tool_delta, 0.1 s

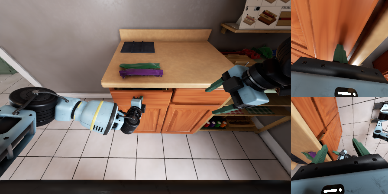R 249 275 227, -25 94 25, -1 25 -97, 80. L -26 452 389, 20 27 94, 1 -96 28, 0. Base. Head 0 49. Camera 1255, 0 75 66, 100 0 0

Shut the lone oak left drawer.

R500500500 L501502506499500500500 B500500500 E501500
